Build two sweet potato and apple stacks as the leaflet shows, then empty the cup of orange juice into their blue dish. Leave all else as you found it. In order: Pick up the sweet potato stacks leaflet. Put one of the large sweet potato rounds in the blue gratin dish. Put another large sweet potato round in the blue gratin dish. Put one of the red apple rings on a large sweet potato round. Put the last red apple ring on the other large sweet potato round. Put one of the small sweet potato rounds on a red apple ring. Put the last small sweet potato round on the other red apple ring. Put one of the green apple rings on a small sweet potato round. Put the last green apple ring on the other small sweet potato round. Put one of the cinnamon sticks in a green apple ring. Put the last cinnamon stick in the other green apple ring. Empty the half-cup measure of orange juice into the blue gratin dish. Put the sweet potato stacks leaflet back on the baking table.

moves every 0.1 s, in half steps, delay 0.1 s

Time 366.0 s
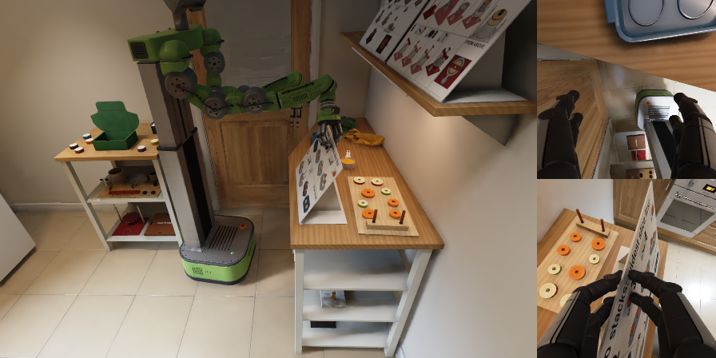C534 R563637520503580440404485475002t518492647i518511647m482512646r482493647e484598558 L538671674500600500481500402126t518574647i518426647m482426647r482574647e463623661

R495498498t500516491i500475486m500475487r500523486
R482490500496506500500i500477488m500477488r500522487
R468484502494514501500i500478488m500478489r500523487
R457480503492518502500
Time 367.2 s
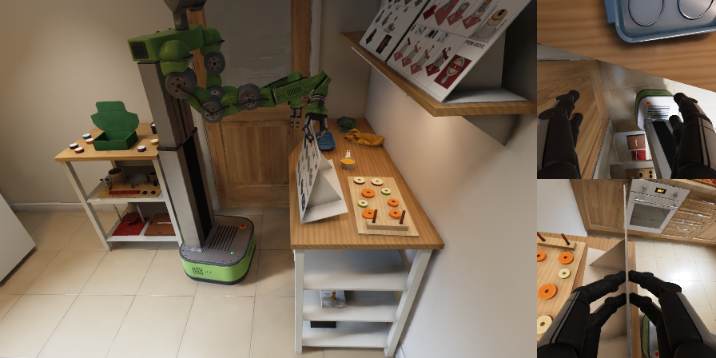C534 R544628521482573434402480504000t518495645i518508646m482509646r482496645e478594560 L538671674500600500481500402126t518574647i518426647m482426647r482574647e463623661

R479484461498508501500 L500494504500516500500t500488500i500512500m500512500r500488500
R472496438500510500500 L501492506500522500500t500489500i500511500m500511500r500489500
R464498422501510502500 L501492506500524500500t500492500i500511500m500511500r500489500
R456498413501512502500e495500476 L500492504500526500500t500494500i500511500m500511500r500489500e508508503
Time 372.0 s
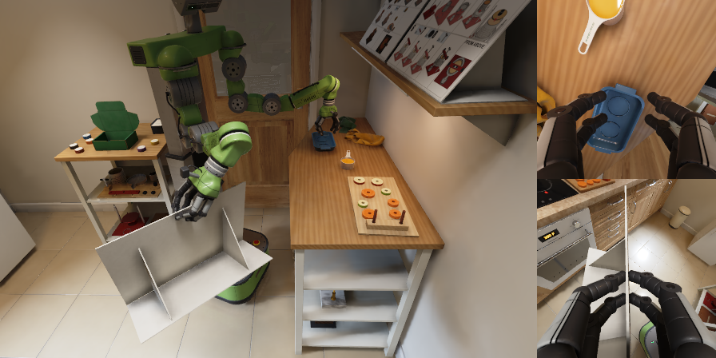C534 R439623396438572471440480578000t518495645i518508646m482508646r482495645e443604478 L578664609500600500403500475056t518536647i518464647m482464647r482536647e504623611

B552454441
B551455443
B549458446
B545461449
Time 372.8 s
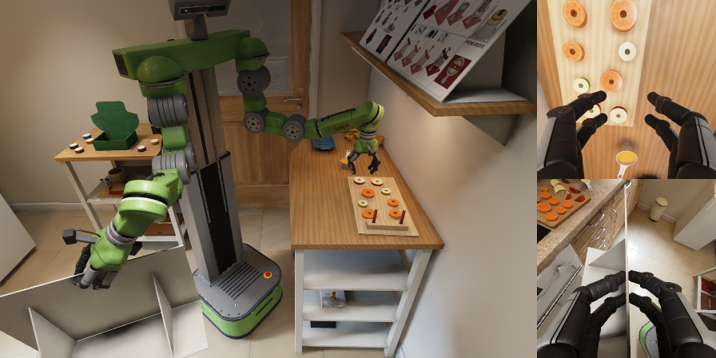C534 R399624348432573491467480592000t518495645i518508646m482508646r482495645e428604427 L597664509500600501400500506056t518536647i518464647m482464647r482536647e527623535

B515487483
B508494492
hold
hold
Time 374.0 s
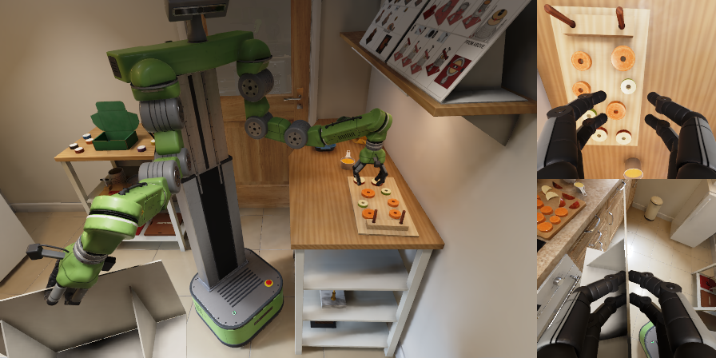C534 R391624342431573495472480594000t518495645i518508646m482508646r482495645e424604418 L597664492500600500401500511056t518536647i518464647m482464647r482536647e528623521

R500498504 L501502503
R501512503e502512497 L499512502e503514499
R500528500i500475485r500517491e502528497 L499528502e501530498
R499540502e501540498 L499540502e501540498
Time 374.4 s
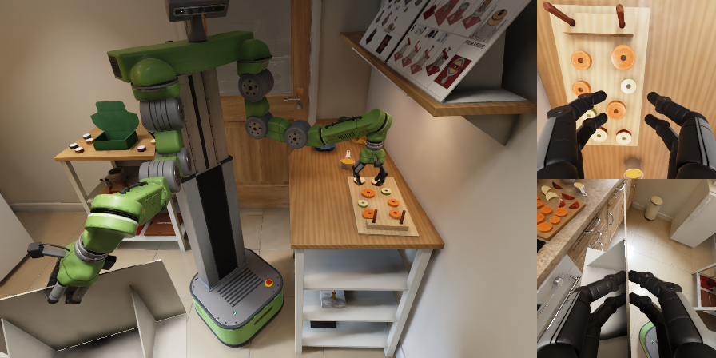C534 R391625343431573495472480594000t518495645i518508646m482508646r482495645e424605418 L597665493500600500401500511056t518536647i518464647m482464647r482536647e528624521

R501536503e501540498 L499540502e501540498
R500526504e501532498 L499530502e503532499
R500510504 L498514503
hold
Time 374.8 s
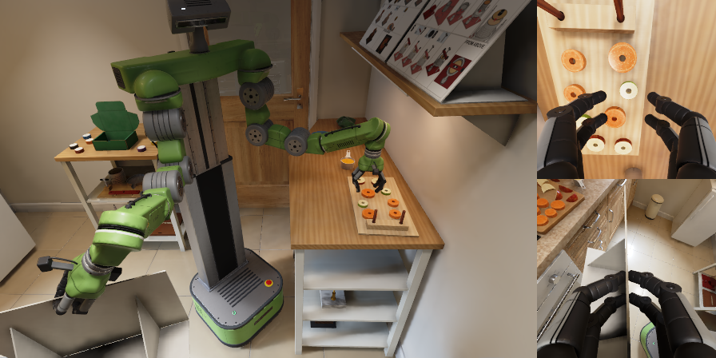C534 R391633342431572495472480594000t518495645i518508646m482508646r482495645e424613418 L597673492500600500401500511056t518536647i518464647m482464647r482536647e528632521

hold
hold
hold
E502500
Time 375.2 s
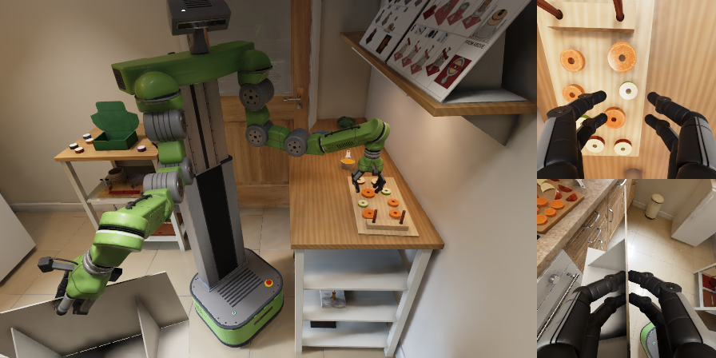C534 R391633343431572495472480594000t518495645i518508646m482508646r482495645e424613418 L597674493500600500401500511056t518536647i518464647m482464647r482536647e528632521

L501500503 E514501
E539502
E571504
E603505
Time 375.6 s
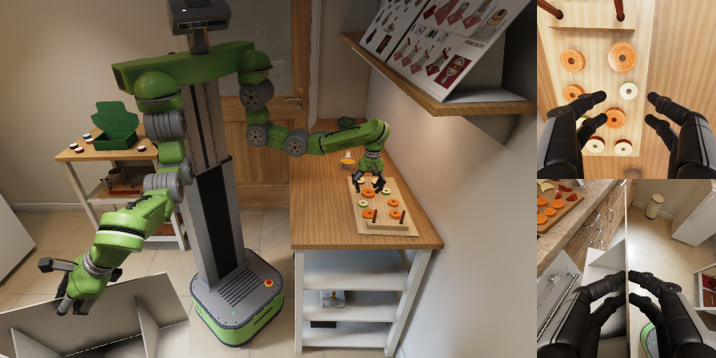C534 R391633342431572495472480594000t518495645i518508646m482508646r482495645e424613418 L597674493500600500401500511056t518536647i518464647m482464647r482536647e528632521

E630506
E649507
E658508
E657508
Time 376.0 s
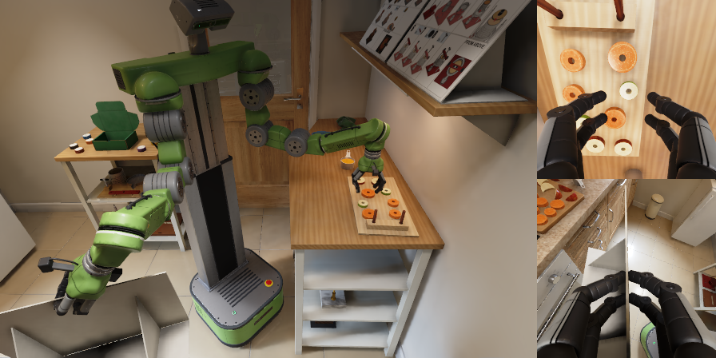C534 R391633343431572495472480594000t518495645i518508646m482508646r482495645e424613418 L597674493500600500401500511056t518536647i518464647m482464647r482536647e528632521

E646508
E625507
E597505
E562503
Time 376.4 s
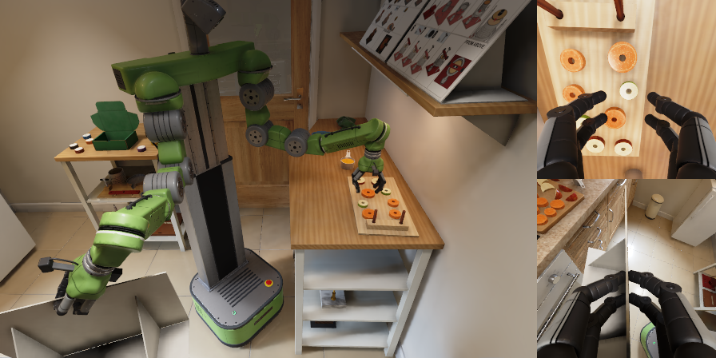C534 R391633343431572495472480594000t518495645i518508646m482508646r482495645e424613418 L597674493500600500401500511056t518536647i518464647m482464647r482536647e528632521

hold
hold
hold
hold
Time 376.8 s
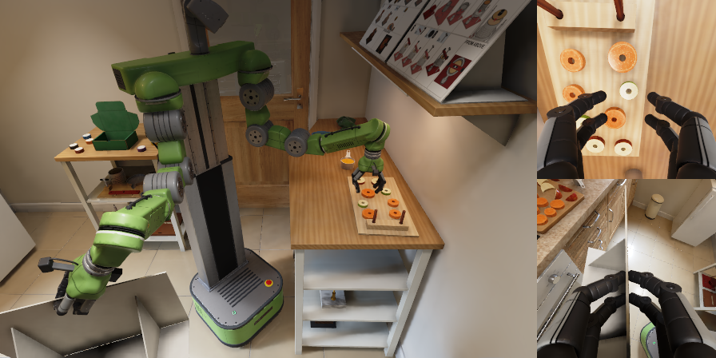C534 R391633343431572495472480594000t518495645i518508646m482508646r482495645e424613418 L597674493500600500401500511056t518536647i518464647m482464647r482536647e528632521

hold
hold
L500500481
L500502456
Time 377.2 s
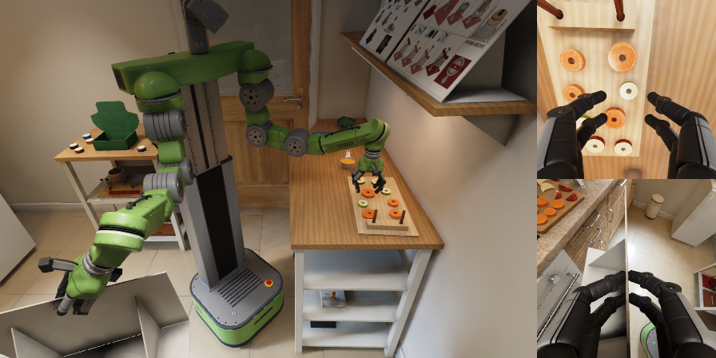C534 R391633343431572495472480594000t518495645i518508646m482508646r482495645e424613418 L597674493500600500401500511056t518536647i518464647m482464647r482536647e528632521

L501518435500498500500
L502538427
L503548442
L502546465498498499500
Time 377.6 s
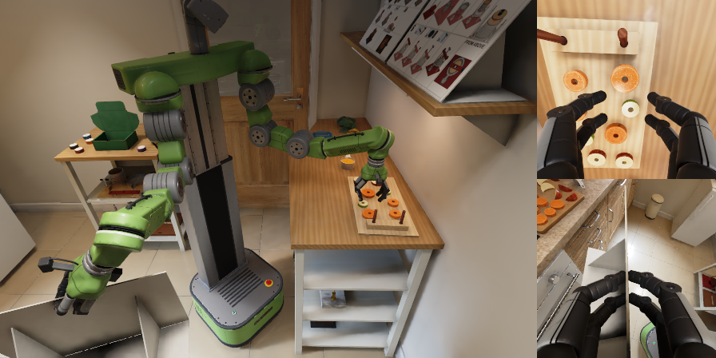C534 R391633343431572495472480594000t518495645i518508646m482508646r482495645e424613418 L598678480500600501401500510056t518536647i518464647m482464647r482536647e531632515

Rt500511494i500475484m500476486r500517492 L498528487
hold
hold
hold
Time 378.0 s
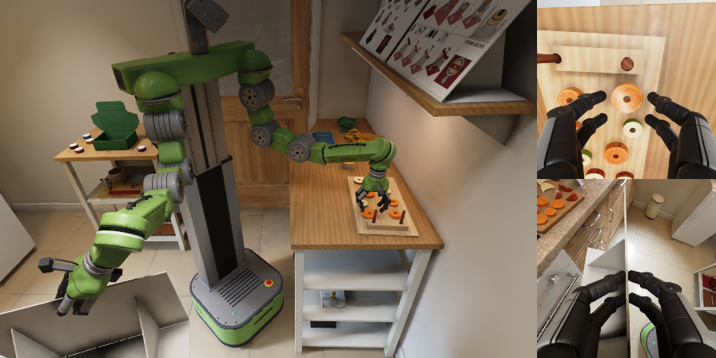C534 R391633342431572495472480594000t518494645i518508646m482508646r482495646e424613418 L598684475500600500400500509056t518536647i518464647m482464647r482536647e531635513

hold
hold
L502500501
L500500500
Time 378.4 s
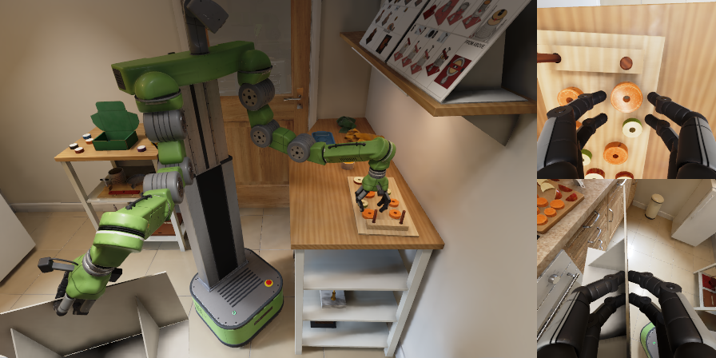C534 R391633342431572495472480594000t518494645i518507645m482508646r482495646e424613418 L598684475500600500400500509056t518536647i518464647m482464647r482536647e531635513

hold
hold
hold
L499514502
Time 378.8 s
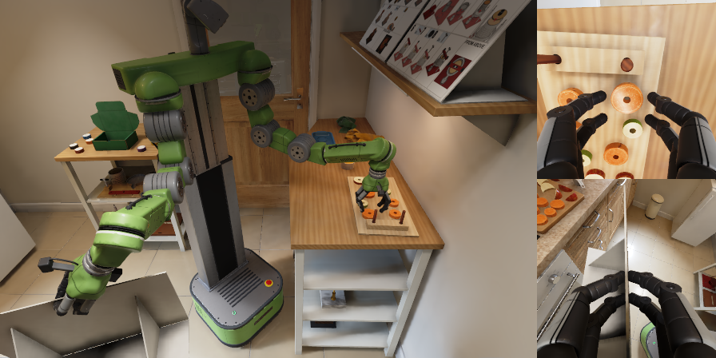C534 R391633343431572495472480594000t518494645i518507645m482508646r482495646e424613418 L598684475500600500400500509056t518536647i518464647m482464647r482536647e532635513

L499530502
L499536502
L499530502
L499522504
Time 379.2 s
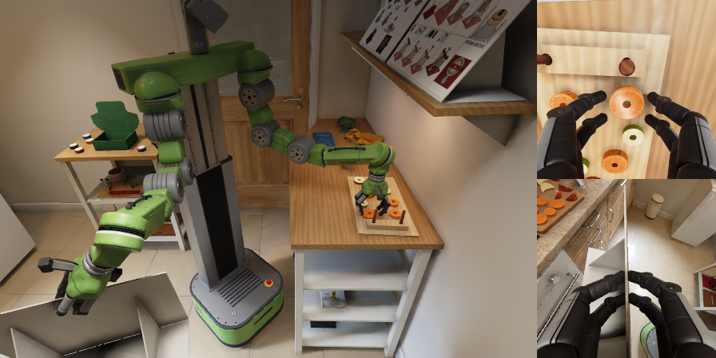C534 R391633342431572495472480594000t518494645i518507645m482508646r482495646e424613418 L598689475500600500400500509056t518536647i518464647m482464647r482536647e531637513

L499512504t500497500i500503500m500503500r500497500
L499506504500502500500t500495500i500505500m500505500r500495500
Lt500495500i500505500m500505500r500495500
L499498502500504500500t500495500i500505500m500505500r500495500
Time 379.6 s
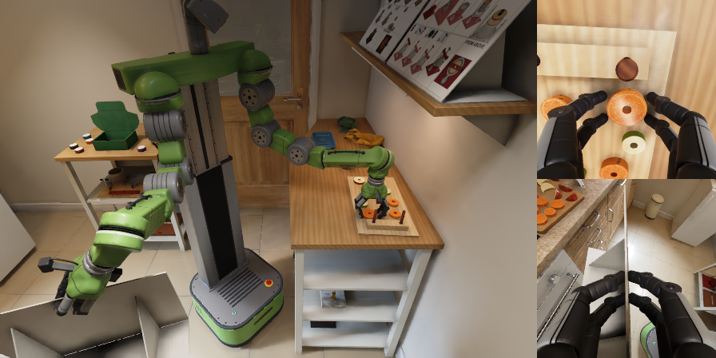C534 R391633343431573495472480594000t518494645i518507645m482508646r482495646e424613418 L598693475500600500401500510052t518534647i518466647m482466647r482534647e531638513

L499498502t500495500i500505500m500505500r500495500
Lt500498499i500503499m500503499r500497499
L499496504500502500500t500495498i500508498m500508498r500492498
L499476510t500492498i500513497m500513497r500487497
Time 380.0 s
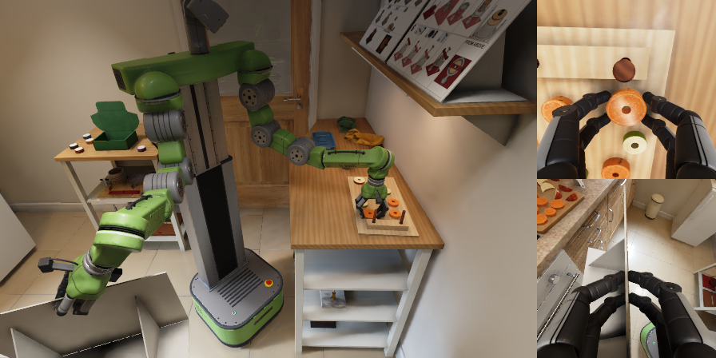C534 R391633342431572495472480594000t518494645i518507645m482508646r482495646e424613418 L598693475500600500401500512043t518529647i518470647m482470647r482530647e531638513

L497456522t500490498i500513497m500514497r500486497
L494448553t500491498e492496523
L490452583
L488462602
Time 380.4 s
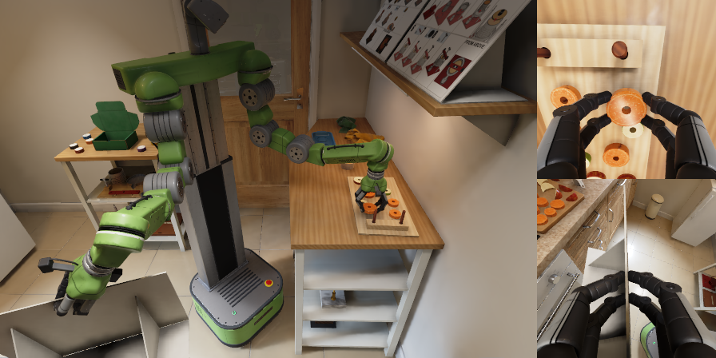C534 R391633342431572495472480594000t518494645i518507645m482508646r482495646e424614418 L597686480500600500401500513040t519528646i518472646m482472646r482528646e530637515

L488470608
L490480611
L490484611
L489488612
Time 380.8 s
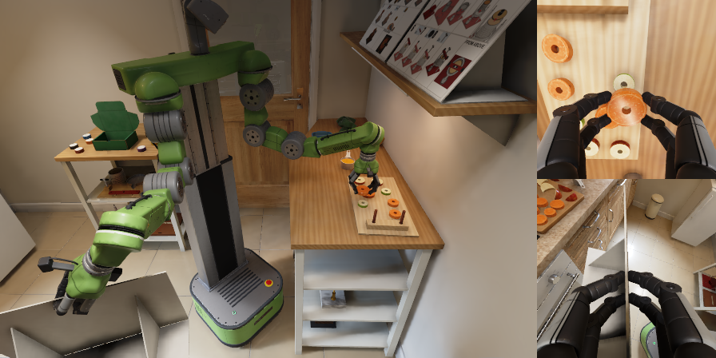C534 R391633343431573495472480594000t518494645i518507645m482508646r482495646e424614418 L595679501500600500401500513040t519528646i518472646m482472646r482528646e524637525

L487490612
L487492612
L488492610500498500500
L488494610
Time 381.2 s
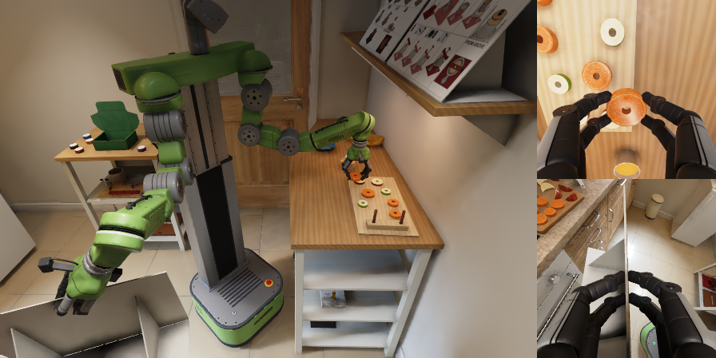C534 R391633343431573495472480594000t518494645i518507645m482508646r482495646e424614418 L592677524500600500401500513040t519528646i518472646m482472646r482528646e519637533

L487496612
L488498610
L490498611
L490498611
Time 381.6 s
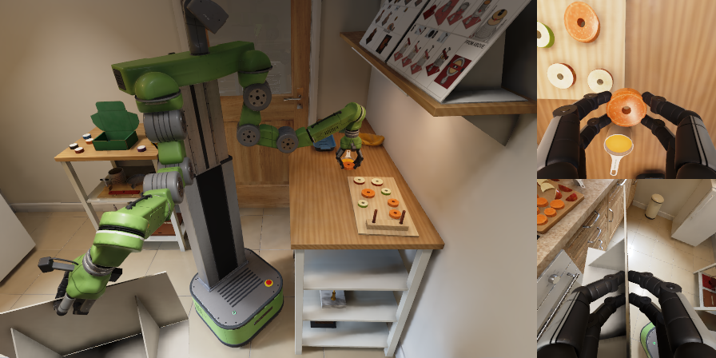C534 R391633343431573495472480594000t518494645i518507645m482508646r482495646e424614418 L590676547500600499401501512040t519528646i518472646m482472646r482528646e517637540

L488500610
L488500610
L488500610502498501500
L488500610
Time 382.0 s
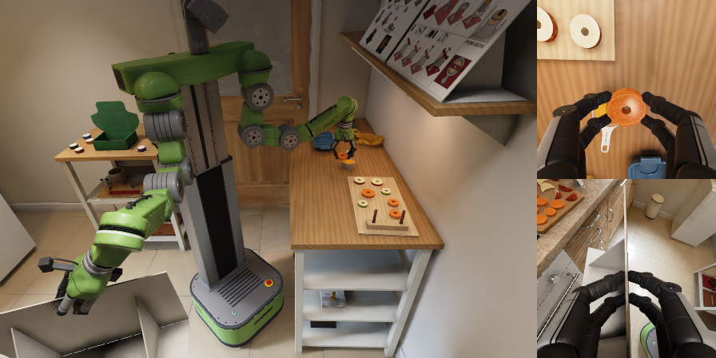C534 R391633343431573495472480594000t518494645i518507645m482508646r482495646e424614418 L588676570500600499401500512040t519528646i518472646m482472646r482528646e518638547

L488504608
L488504610
L488504610
L488504610
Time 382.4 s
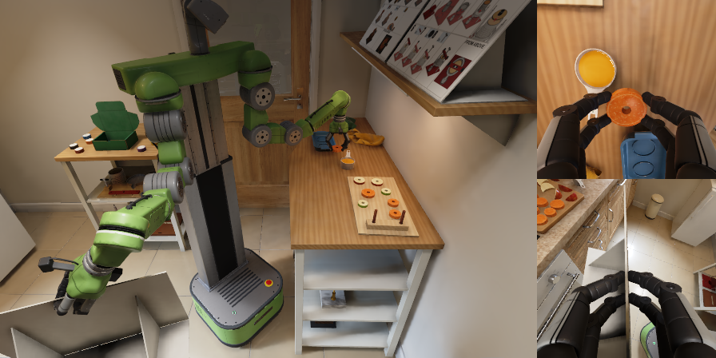C534 R391633343431572495472480594000t518494645i518507645m482508646r482495646e424613418 L585677593500600499401500511040t519528646i518472646m482472646r482528646e522637556

L488504608
L486506609
L488506610
L488506608503498499500
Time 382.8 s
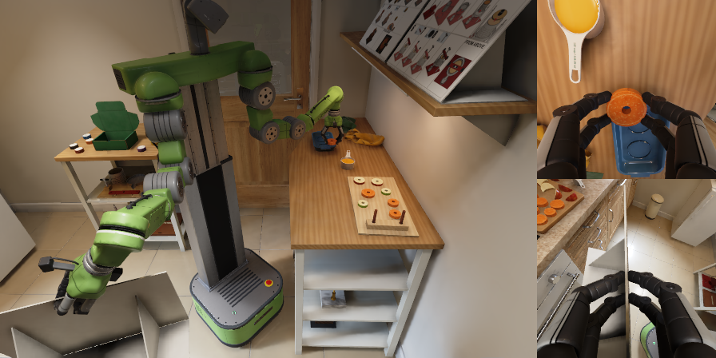C534 R391633343431572495472480594000t518494645i518507645m482508646r482495646e424613418 L583678615500600499401500511040t519528646i518472646m482472646r482528646e526636569

L488508608
L488510608
Re500502500 L488510608e515450568
L488512608
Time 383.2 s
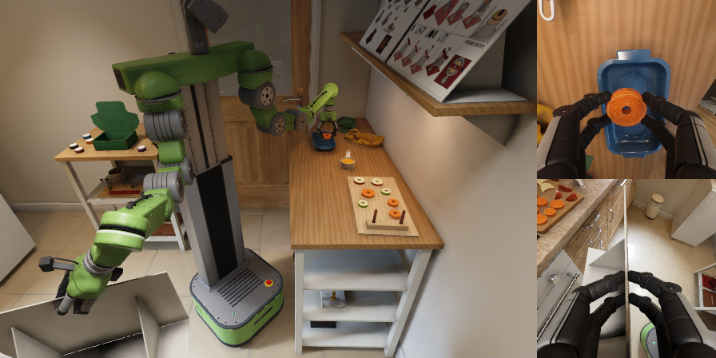C534 R391633343431572495472480594000t518494645i518507645m482508646r482495646e424613418 L580680638500600499401500510040t519528646i518472646m482472646r482528646e530631583

L488514604
L492518586
L495516564
L497510535
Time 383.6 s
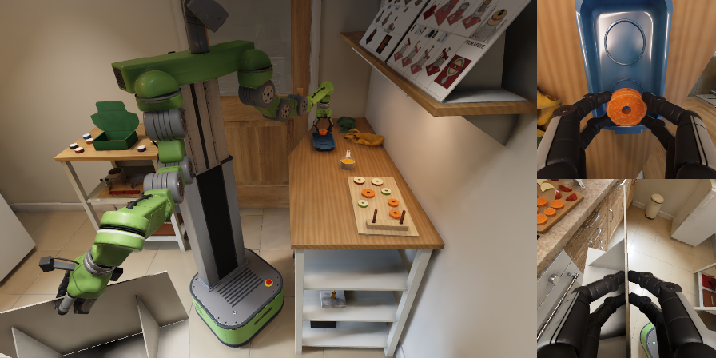C534 R391633343431572495472480594000t518494645i518507645m482508646r482495646e424614418 L578683659499600499401500510040t519528646i518472646m482472646r482528646e533617598

Rt500512495i499476486
L502498501
hold
L500498500
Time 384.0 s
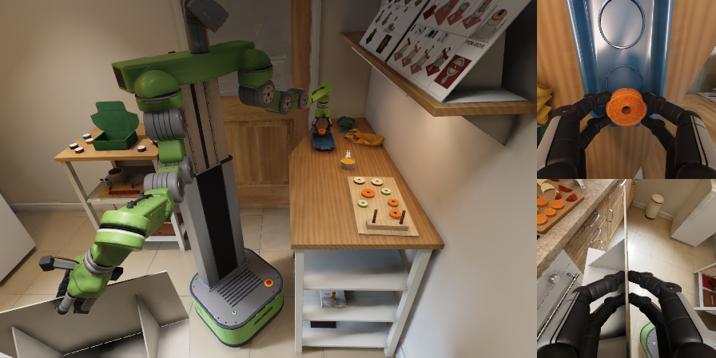C534 R391633343431572495472480594000t518494646i518507645m482508646r482495646e424614418 L577685664500600500401500510040t519528646i518472646m482472646r482528646e533613601

hold
hold
hold
L496498499
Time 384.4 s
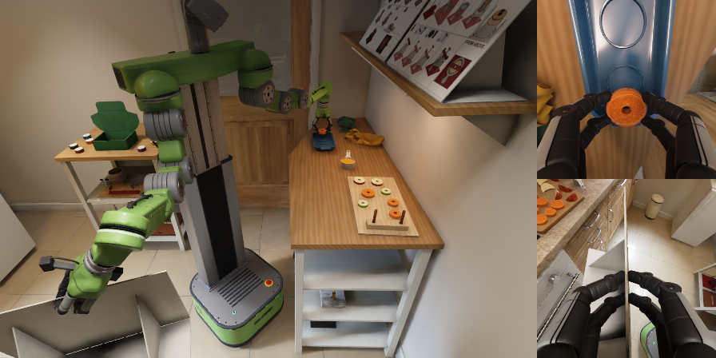C534 R391633343431572495472480594000t518494646i518507645m482508646r482495646e424614418 L578685664500600500401500510040t519528646i518472646m482472646r482528646e533613601

hold
hold
hold
L498504489
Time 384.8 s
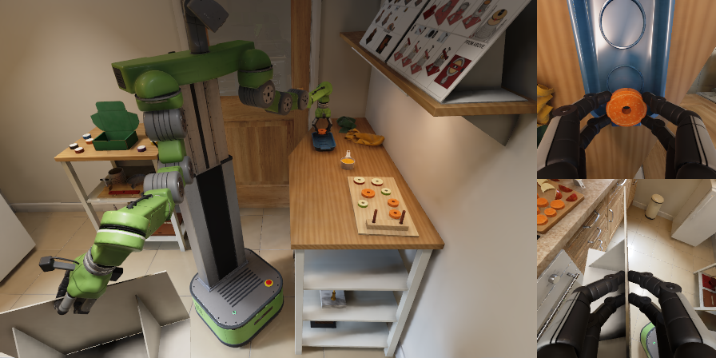C534 R391633343431572495472480594000t518494646i518507645m482508646r482495646e424614418 L577685663500600500401500510040t519528646i518472646m482472646r482528646e533613601

L499512478
L499518472
L498518474
L498522482
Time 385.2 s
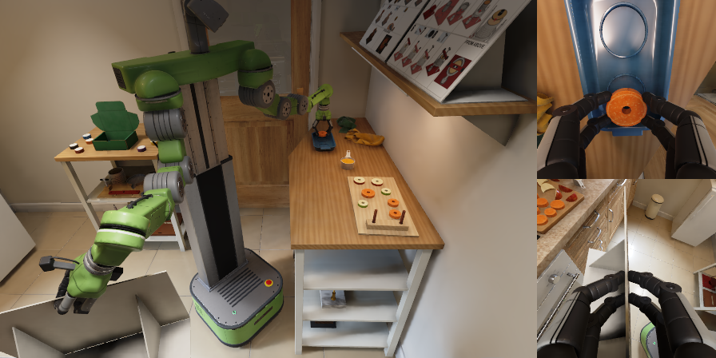C534 R391633343431572495472480594000t518494646i518507645m482508646r482495646e424614418 L578688659500600500401500510040t519528646i518472646m482472646r482528646e532619598

L499522491t500494499i500509498m500510498r500490498
L499520497t500498499i500503499m500503499r500497499
L498518499t500501500i500499500m500499500r500501500
L498510499498498499500t500501500i500499500m500499500r500501500
